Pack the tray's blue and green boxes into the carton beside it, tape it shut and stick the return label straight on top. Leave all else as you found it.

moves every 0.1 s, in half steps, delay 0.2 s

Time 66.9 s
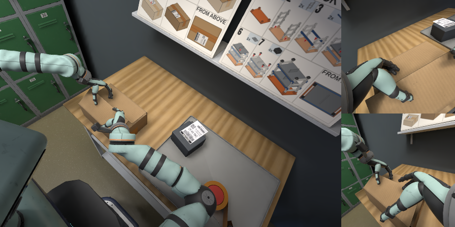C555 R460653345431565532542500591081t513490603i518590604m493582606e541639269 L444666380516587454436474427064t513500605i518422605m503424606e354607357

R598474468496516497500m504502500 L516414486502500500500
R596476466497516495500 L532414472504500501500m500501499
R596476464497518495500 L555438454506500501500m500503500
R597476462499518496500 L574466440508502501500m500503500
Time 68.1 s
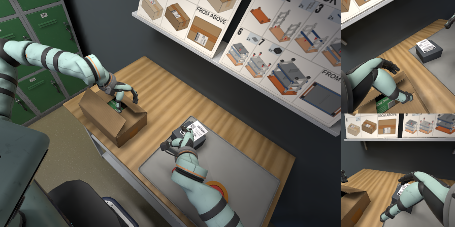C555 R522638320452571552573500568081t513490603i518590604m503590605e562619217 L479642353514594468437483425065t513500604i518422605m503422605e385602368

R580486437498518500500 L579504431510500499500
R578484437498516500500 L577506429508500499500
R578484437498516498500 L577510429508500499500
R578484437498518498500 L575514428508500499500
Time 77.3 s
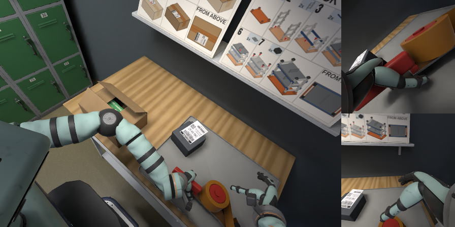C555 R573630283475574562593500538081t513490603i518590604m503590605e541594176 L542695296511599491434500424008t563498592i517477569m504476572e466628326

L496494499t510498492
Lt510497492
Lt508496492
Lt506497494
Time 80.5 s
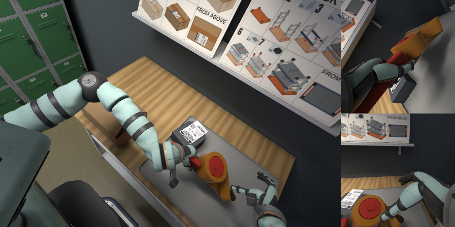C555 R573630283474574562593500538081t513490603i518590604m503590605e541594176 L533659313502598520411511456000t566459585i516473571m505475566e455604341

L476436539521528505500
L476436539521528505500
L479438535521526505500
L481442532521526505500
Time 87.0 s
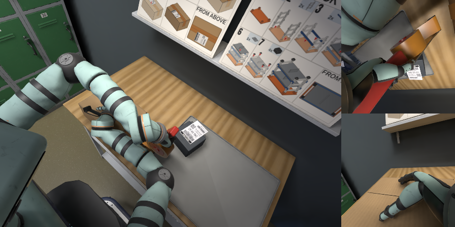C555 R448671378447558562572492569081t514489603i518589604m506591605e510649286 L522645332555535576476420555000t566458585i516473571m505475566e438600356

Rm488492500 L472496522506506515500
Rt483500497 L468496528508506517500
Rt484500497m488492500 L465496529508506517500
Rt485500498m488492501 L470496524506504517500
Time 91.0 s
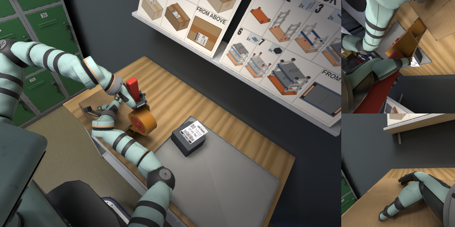C555 R448671378446558561570491571081t516489603i518589604m504591605e510648286 L494622354578527556469439573000t564451582i517472571m505475568e386604369

L453494542484502484500
Rt494505500 L453496542485502482500
Rm487485501 L453500542484502484500
Rm487485500 L455502542488502486500
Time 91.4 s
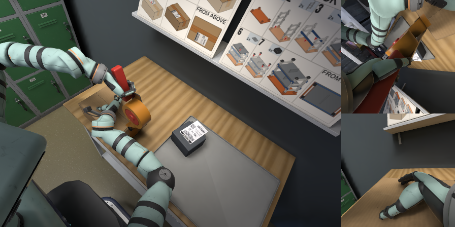C555 R448671378446558561570490571081t516492603i518589604m503591605e510648286 L483620364583521552459459582000t564451582i516472571m505475568e365607363

L460504539492500489500
Rt494501499m488484500 L472504528495500493500
R504514499 L483504518499500496500
R504506499m488484501
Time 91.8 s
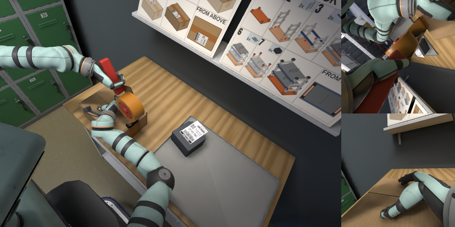C555 R448671378446558561570490570081t515493603i518589604m503591605e510648286 L474620372585516550455474585000t564452582i516472571m505475568e355609358

R501492494 L499502504
R494476483491502505500t496501500e502488502
R479470465491500505500t501498501e502490500 L498500500
R460478442491498505500t502496501m497493500e498506498 L489500504
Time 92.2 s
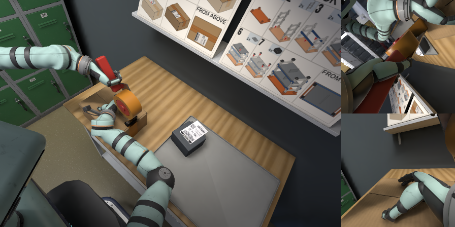C555 R448669378447559561571491570081t510494602i518589604m497586605e511647286 L473620374585516550455476586000t564452582i516472571m505475568e355610358

R448490426491496505500t503496501m505508500e493520495 L478500515502500500500
R447496421493496503500m507513499e487524494 L466500527e479522489
R452504430494496501500m508512499e485524494 L454502538e475534488
R463524448e485526492 L449502543e476538486
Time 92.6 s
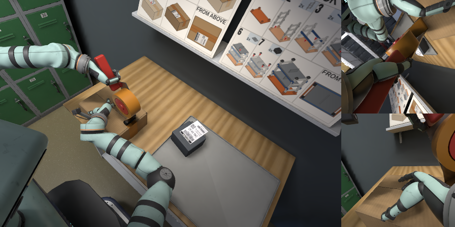C555 R439666365444560557569497572081t512490603i518589604m495580606e510651285 L469620376586516549455477586000t564452582i516472571m505475568e351611356

R478534468496498501500m504503500 L447502545e477544489
R492530485 L447502547502500500500e483552491
R499524494 L446504549e489560494
R500518502m498496501 L446504551e493560495
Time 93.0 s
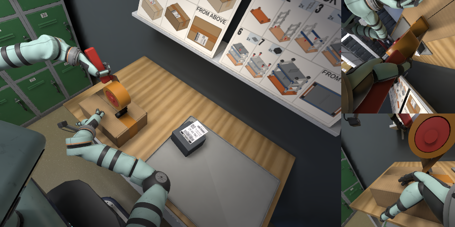C555 R432670355443561555568499573081t513490603i518589604m504591604e508655284 L460620384586516549455477586000t564452582i516472571m505475568e347617354

Rm493494502 L446504551502498500500e499556496
Rm492493502 L446504551502496498500e503552496
Rm491493503 L446504549e505550497
Rm491492503 L444504548502496500500e510546499
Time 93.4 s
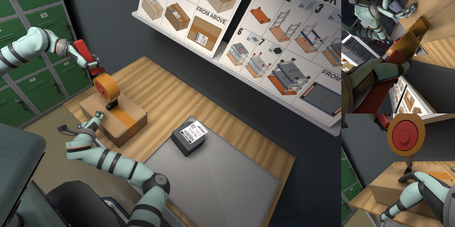C555 R432672354444561555568497573081t513489603i519589604m510593603e507656283 L446620395586515549455477586000t564452582i516472571m505475568e346632352

Rm490491503 L446504549502496500500e516542502
Rm489490503 L446504549502496500500e518534505
R498512502m489489503 L447504547500496500500e519532505
L447502545500496498500e523530507
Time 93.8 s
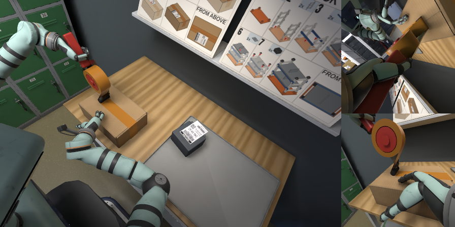C555 R432671354444561556569496573081t513489603i518589604m509593604e507656283 L434620405585514550453478586000t564452582i516472571m505475568e349640353

Rm488488504 L449502543497496495500e525530506
Rm488487504 L452504539492496489500e531532509
Rm487486503 L456506536488496484500e531532507
Rm487485503 L459506532485496482500t494495501e528528504
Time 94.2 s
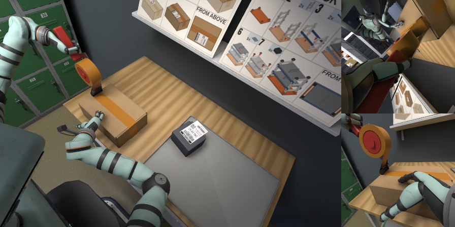C555 R432671354444561556568496573081t513489603i518589604m509593604e508656283 L422621415585513552450483585000t564452582i516472571m505475568e355646355

L466506525485498482500t493492500e523520505
Rm487484502 L477506517490500486500e519514505
Rm486484502 L489500508493498493500t492491499e514508504
Rm486483502 L495498503e506504501
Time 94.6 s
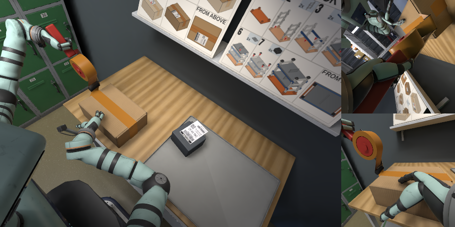C555 R432671354444561556568495573081t513489603i518589604m508592605e508656283 L415623421585508552448496585000t566456583i516472571m505474567e359650356

Rm486483502 Lt492491499e502500500
Rm487483502 L500498500498500498500
Rm487482502
hold
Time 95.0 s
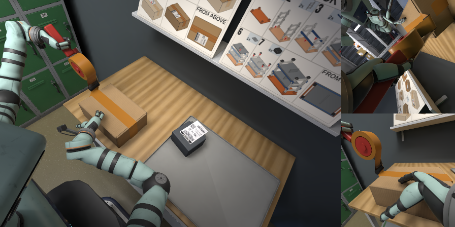C555 R432671355444561556568495573081t513490603i518589604m507592605e508656283 L413623422585506553447499585000t566455583i516472571m505474567e360651356

Rm487481502
Rm486481502 L500496498
Rm486480502 L503496496496500499500
hold
Rm486479501
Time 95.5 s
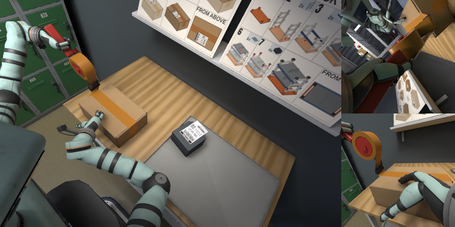C555 R432671355444561556568495573081t513490603i518589604m506592605e508656283 L413623422585506552447500585000t566455583i516472571m505474567e360651356

L500496498498500498500
Rm486478501
hold
Rm485478501 L498502500496502499500
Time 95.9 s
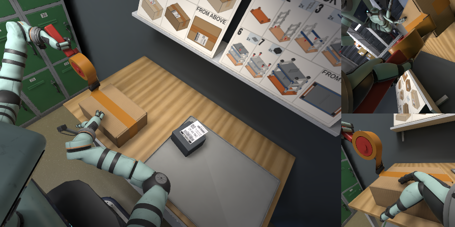C555 R432671355444561556568495573081t513490603i518589604m506591605e508655283 L413623422585506552447501585000t566455583i516472571m505474567e360652356

L496510501494502499500
L493520505490502499500e516508504
Rm485477501 L491530509486502500500e523512505
L493526509486502500500e519508505
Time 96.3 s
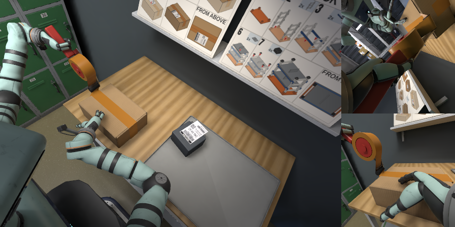C555 R432671355444561556568495573081t513490603i518589604m506591605e508655283 L413626422586507551449504586000t566455583i516472571m505474567e362653356

L495518505490502499500e516506502
L496506501494500499500
Rm486476501 L498500498
hold
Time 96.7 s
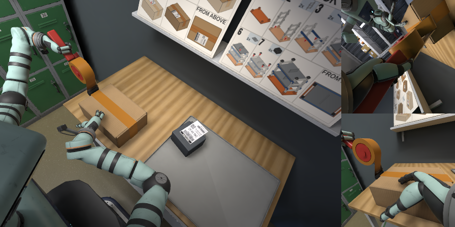C555 R432671355444561556568494573081t513490603i518589604m506591605e508655283 L411631424586510549450509586000t566455583i516472571m505474567e365654357

hold
L502494498497500495500
Rm486475501 L502494498493500493500
L503494494488500488500
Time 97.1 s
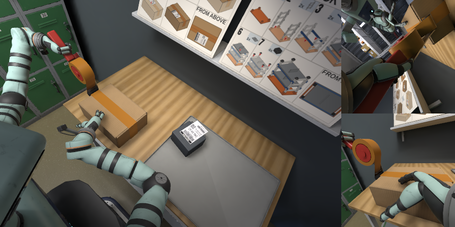C555 R432671355444561556568494573081t513490603i518589604m506591605e508655283 L411631424586510550449510586000t566455583i516472571m505474567e365654357

L505494493484500484500e519520497
L507492493485500480500e529526498
L509492493485500480500e525526496
L507496493486500484500
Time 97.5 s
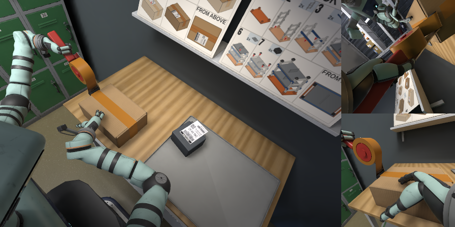C555 R432671355444561557568494573081t513490603i518589604m506591605e508655283 L412630423587506549451521585000t568459584i516472571m505473567e366657356

Rm487474500 L505496495488500488500
hold
hold
L502498498493500493500
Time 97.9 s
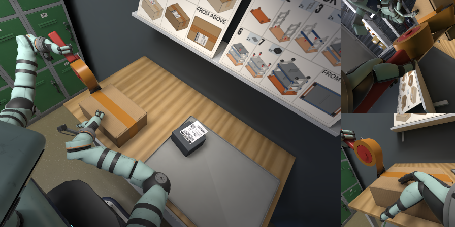C555 R432671355445561557568494573081t513490603i518589604m506590605e508655283 L413630422587502548453530583000t569463585i516472571m505473568e369661355

L502500498492500489500
L500504498488500486500
Rm487474501 L500508498486498486500e521520495
L500516498490498488500e529522496
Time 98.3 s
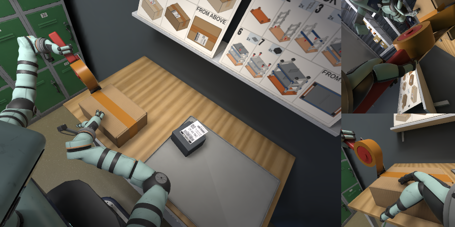C555 R432671355445561557568494573081t513490603i518589604m506590605e508655283 L413631422588500548455534582000t569465585i516472571m505473568e370662355

L502522498491500491500
L502524500491500491500
L500526500
Rm487473500 L504530501491500493500
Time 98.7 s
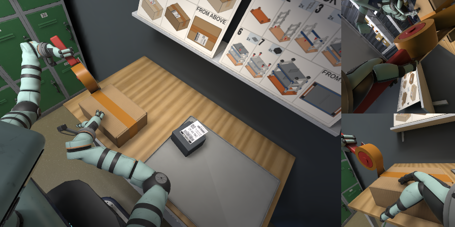C555 R432671355445561557568494573081t513489603i518589604m505591605e508655283 L412635423587497549456538581000t569466586i516473571m505473568e373665354

L504528501t489480496
L502522500491498493500
L502518498
L503510496493500493500
